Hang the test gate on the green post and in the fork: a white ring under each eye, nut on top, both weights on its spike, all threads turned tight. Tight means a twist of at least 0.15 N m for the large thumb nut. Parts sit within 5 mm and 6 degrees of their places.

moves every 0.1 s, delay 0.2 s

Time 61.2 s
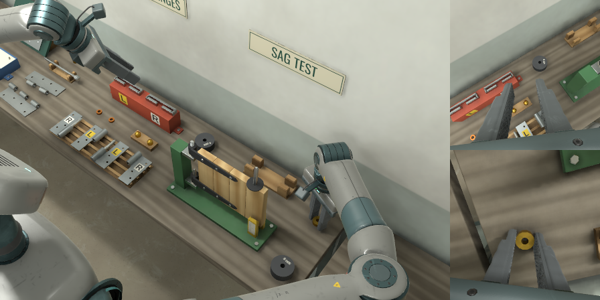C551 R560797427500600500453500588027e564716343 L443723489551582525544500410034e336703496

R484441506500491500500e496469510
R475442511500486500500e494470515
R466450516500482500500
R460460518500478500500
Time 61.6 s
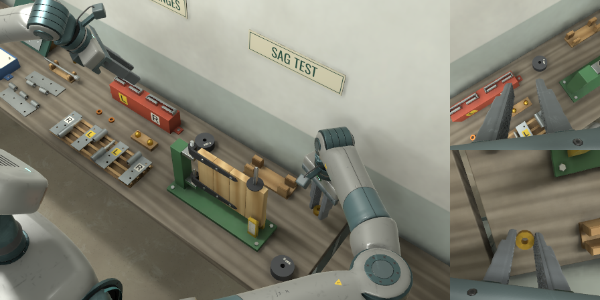C551 R558784428500600500449500586027e563710343 L443723489551582525544500410034e336703496

R457468520500477500500
R456472520500476500500
R456473519500476500500
R455474518500475500500
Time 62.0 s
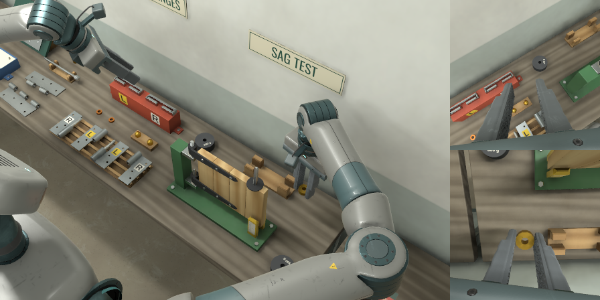C551 R545769435500600500429500571027e560701353 L443723489551582525544500410034e336703496

R455475517500476500500
R455475516500476500500
R454475515500476500500e482485531
R453476513500476500500e482485529
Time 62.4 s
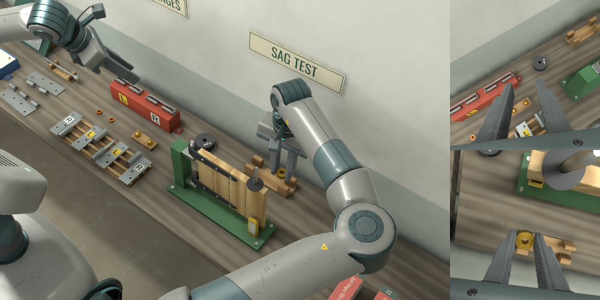C551 R531760442501600500413500549027e556697362 L443723489551582525544500410034e336703496

R453475511500476500500e481485528
R453475509500476501500e481487527
R452476508500476501500e480487527
R452477507500476501500
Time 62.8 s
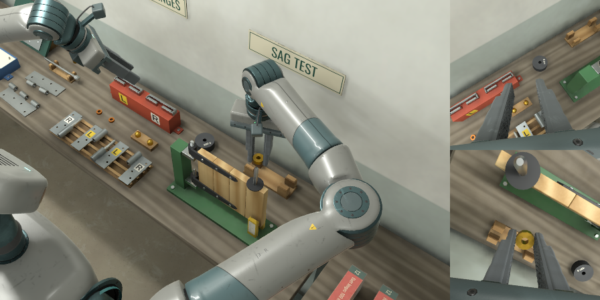C551 R516753447501600500403501524027e550692371 L443723489551582525544500410034e336703496

R451476505500475500500
R451476504500475500500
R451476504500476500500
R452477504500476500500
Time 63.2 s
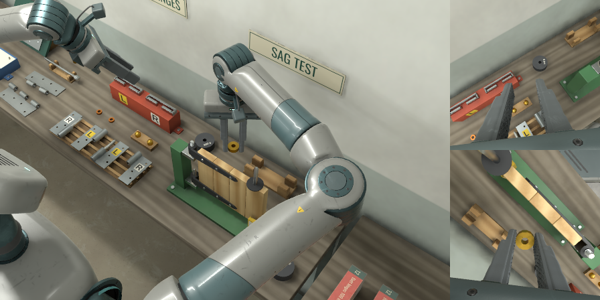C551 R502746450500600500400500501027e545689377 L443723489551582525544500410034e336703496

R455482504500477500500
R459489503500479501500
R469501501500485501500
R481510500500491501500
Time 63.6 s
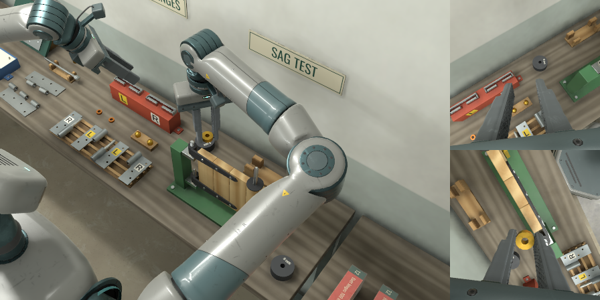C551 R485739452501600500404501471027e536684387 L443723489551582525544500410034e336703496

R491511499
hold
hold
hold
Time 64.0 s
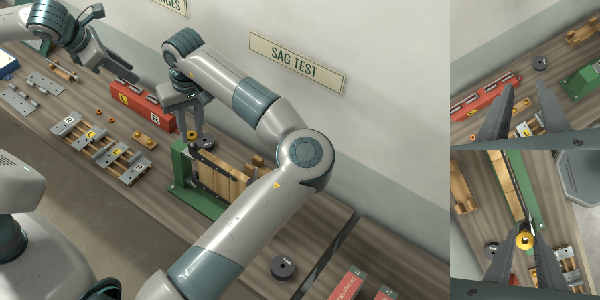C551 R479741453500600499408500461027e535686390 L443723489551582525544500410034e336703496

hold
R501501498
R502503498
R502505498
R501506498
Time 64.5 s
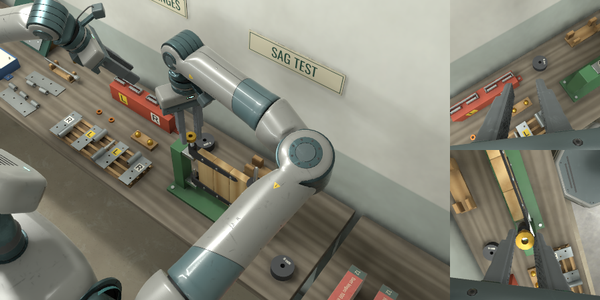C551 R479742453500600500408500461027e535687390 L443723489551582525544500410034e336703496

R500506498
R500505499
R500505499
R500505499
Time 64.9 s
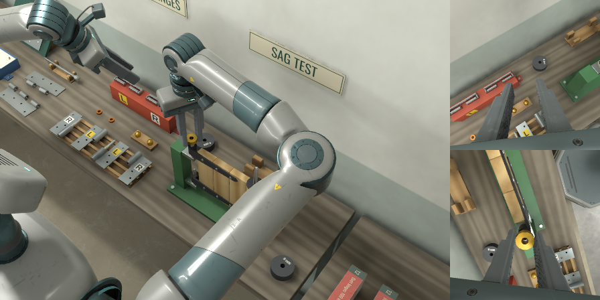C551 R479744453500600500408500461027e535688390 L443723489551582525544500410034e336703496

Re500500500
hold
hold
hold
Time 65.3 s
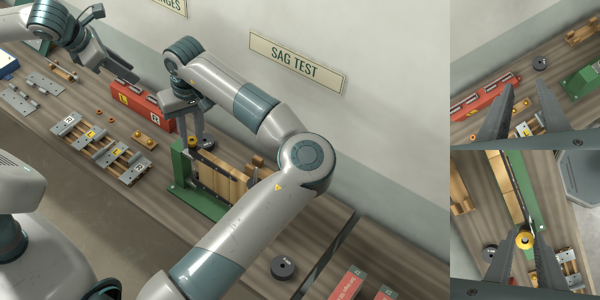C551 R479745453500600500408500461027e535688390 L443723489551582525544500410034e336703496

hold
R500501499501522500500
R500501499501544500500
R500501499501563500500
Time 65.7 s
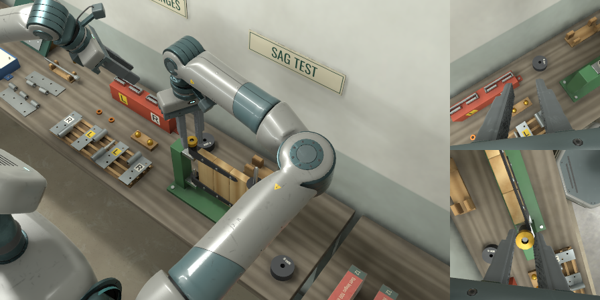C551 R479745453500600500406500465027e535687390 L443723489551582525544500410034e336703496

R500501499500570500500e497486497
R500501499500572500500
R500501499500573500500
R500501499500573500500
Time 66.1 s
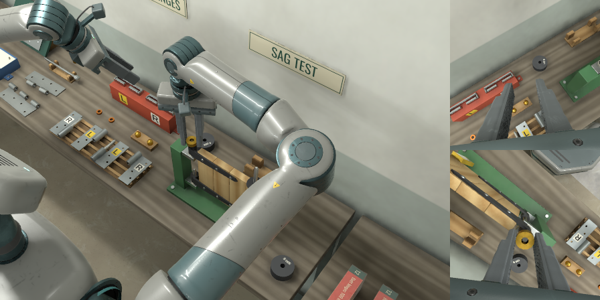C551 R479745453500600500406500535027e535683389 L443723489551582525544500410034e336703496

R500501499500574500500e495483497
R500501499500574500500
R500501499500574500500
R500501499501573500500
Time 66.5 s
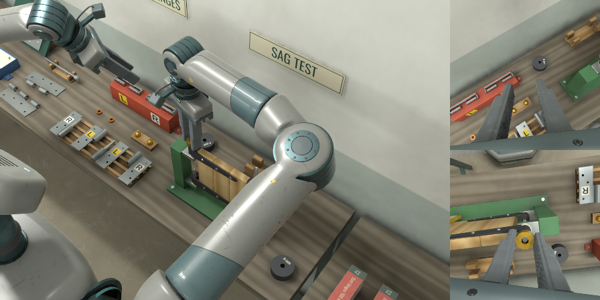C551 R479745453500600500460500592027e533678387 L443723489551582525544500410034e336703496

R500501499501573500500e492480496
R500501499500573500500
R500501499500573500500
R500501499500573500500
